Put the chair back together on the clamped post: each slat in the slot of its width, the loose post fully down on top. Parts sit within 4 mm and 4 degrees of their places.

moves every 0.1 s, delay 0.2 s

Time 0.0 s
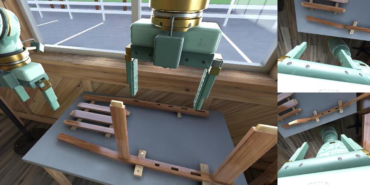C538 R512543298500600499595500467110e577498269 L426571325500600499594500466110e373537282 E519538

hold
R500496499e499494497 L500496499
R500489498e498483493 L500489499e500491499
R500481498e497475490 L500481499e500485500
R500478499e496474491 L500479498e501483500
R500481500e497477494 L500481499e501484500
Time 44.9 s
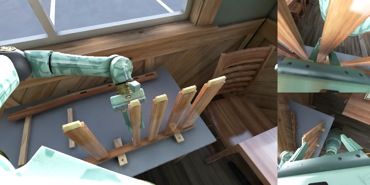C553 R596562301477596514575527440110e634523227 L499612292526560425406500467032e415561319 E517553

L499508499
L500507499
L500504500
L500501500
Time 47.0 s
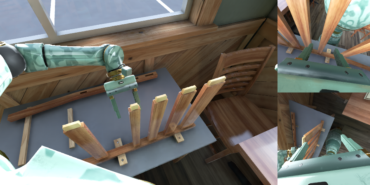C553 R596562301477596514575527440110e634523227 L491610309530562428409496459070e412557319 E517553

L469502533504483509500
L467504532505484509500
L464506532505484509500
L462507531504483509500e483490490
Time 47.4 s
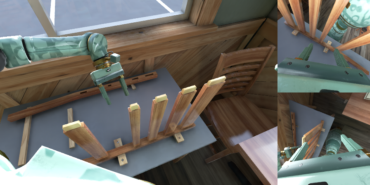C553 R596562301477596514575527440110e634523227 L480610324537570439422488439070e403552316 E517553

L461509531505483510500
L461511530505483510500
L460513529505483509500
L460515528505484509500
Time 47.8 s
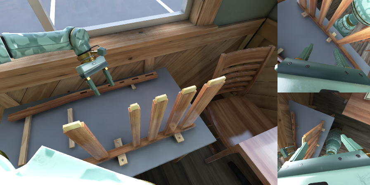C553 R596562302477596514575527440110e634523227 L464613337539579454441483421070e396549312 E517553

L459516527505484509500
L460518526505483510500
L462519525505483510500
L463520523505483509500
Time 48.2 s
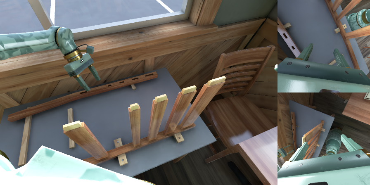C553 R596562301477596514575527440110e634523227 L447619350538587469465483408070e391548308 E517553

L465521521505483509500
L468522520505483510500
L471522518505483510500
L474524516505484510500
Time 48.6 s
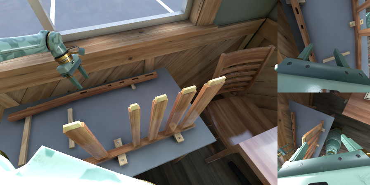C553 R596562301477596514575527440110e634523227 L432628360531593484491486401070e390550306 E517553

L478525515505484510500
L483527513504485509500
L488529510504486508500
L493530507503490506500
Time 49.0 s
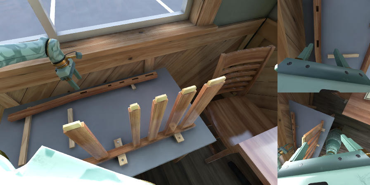C553 R596562301477596514575527440110e634523227 L420638367520598496517493402070e391553307 E517553

L497529504502493505500
L500524502
L501517501501499501500
L501508500
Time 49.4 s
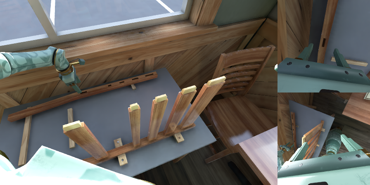C553 R596562301477596514575527440110e634523227 L417651370511599502532499405070e396559309 E517553

hold
hold
L501506500
L502514500
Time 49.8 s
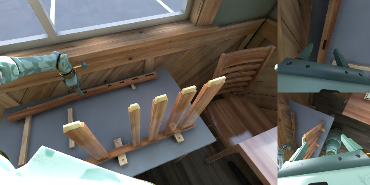C553 R596562301477596514575527440110e634523227 L417656371510599503533500406070e398562309 E517553

L504523500
L504527500
L504526499
L503522500
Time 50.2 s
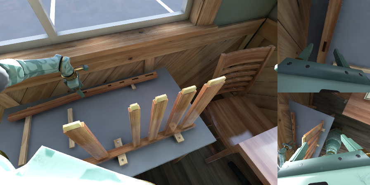C553 R596562302477596514575527440110e634523227 L418661371510599503533500406070e401566310 E517553

L502515500
L501509500
L500504500
L500501500
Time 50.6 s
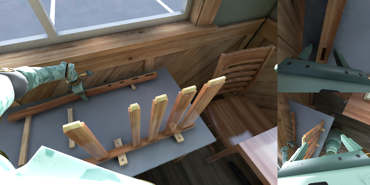C553 R596562301477596514575527440110e634523227 L419671371510599503533499406070e409573311 E517553

hold
hold
L499499500500500500460
L500499500500500500460
L500499500500499500460
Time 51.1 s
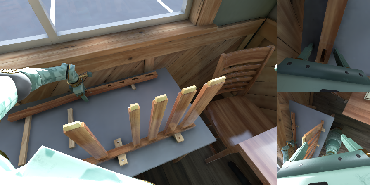C553 R596562301477596514575527440110e634523227 L419672371510599503533500406070e410574311 E517553

L500500500500500500466
hold
hold
hold
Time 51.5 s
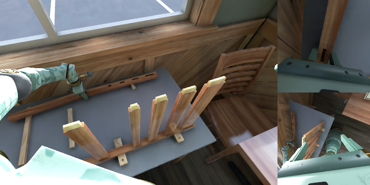C553 R596562302477596514575527440110e634523227 L419672371510599503533499406034e410574311 E517553

hold
R497499501500501501470 L500495500
R492498502501501502500 L500490500
R486498504503501503500 L501481499500500499500
R481498505505502505500 L503474495498499497500
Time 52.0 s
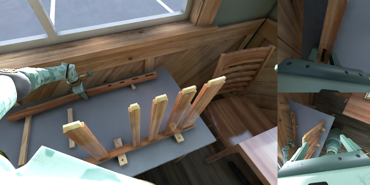C553 R595562302476596515575528439090e634523227 L419671371509600503533500406034e410573311 E517553

R475496507507503507500 L505464491496499495500
R470496509508504508500e500501501 L508459488493499494500e479473498
R464495510509505509500 L511454485491499492500e480473498
R461494512510505510500 L513452482489499490500e482475496
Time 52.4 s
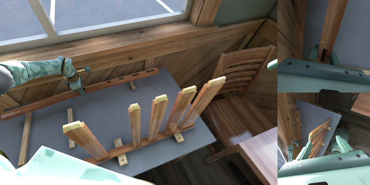C553 R586561305469592523570538440080e634524228 L421660368512599499534495406034e402566310 E517553

R459494513510505511500 L515450478487499488500
R458494513510505511500 L517450476485498488500
R459494512511505511500 L518451475484498487500
R460494513511505511500 L519451476484498487500
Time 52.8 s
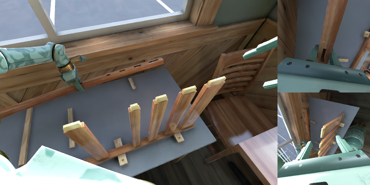C553 R570559310459583537559555441080e633525230 L426641360525595483533475409034e394556309 E517553

R460493513511505511500 L519450476485499487500
R460493512510505511500 L518449476485499487500
R460493512510504511500 L519450476484498486500
R459494512511504511500 L520452477484498486500
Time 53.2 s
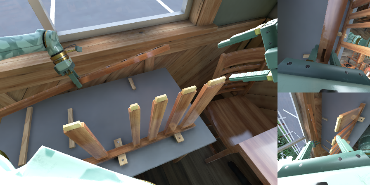C553 R553556316451570552545572447080e632528236 L433621350540584463529451418034e390549307 E517553

R460495512511503510500 L522455479484499487500
R461496510511501509500e489510526 L525457481485499487500
R463497509510498508500 L527460483485499487500
R464499508510495506500 L528462484484499487500
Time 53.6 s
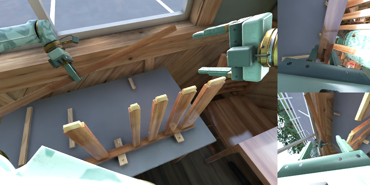C553 R536554322445554564531584456080e629531247 L441602341554566447521429433034e388546305 E517553

R465500507511493505500 L530464486484500486500
R466502506511491504500 L531466487485500487500
R467503505510490503500 L532467487485500487500e507502506
R468504504510489502500 L531467488485500488500
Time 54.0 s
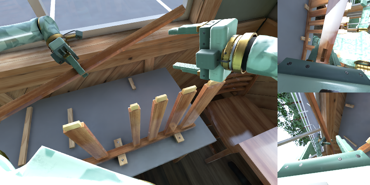C553 R521554325436539566526592471080e623537257 L453587335565542437509413451034e388546305 E517553

R468505503510489502500 L531467488485500487500
R468505504510489503500 L530468488486500487500
R471504504509489503500 L528470489486499488500
R474503502508490502500 L524473491488500490500
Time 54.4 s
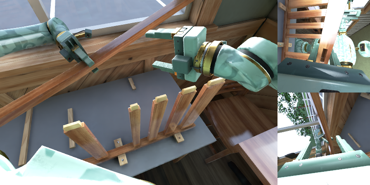C553 R507556327424527560526596489080e616545265 L466575331571516432494404472034e391548308 E517553

R478502501507492501500 L520476492490500491500
R483502501506494501500 L516481493492500492500
R488501501504496501500 L511487495495500495500
R492500500503498501500 L508491497497501497500
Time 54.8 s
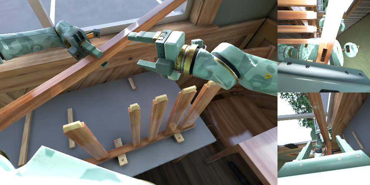C553 R496557329416519551524597503080e610550271 L476565327573494432482402488034e392550308 E517553

R497500500 L504494498
L501497499500500498500
L500498499
hold
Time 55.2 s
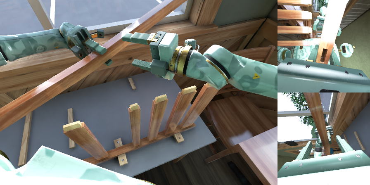C553 R494558329415516550523597507080e607552273 L478562326572489432478403493034e394551309 E517553

hold
hold
R500499498500499500500
hold
R501499499500500500500
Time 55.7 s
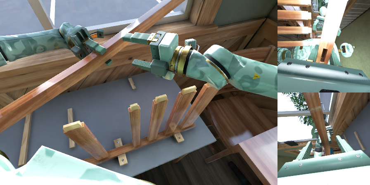C553 R494558329415516550523597507080e607552273 L478562326573488432478403493034e394551309 E517553

R501499499
hold
hold
R494501502
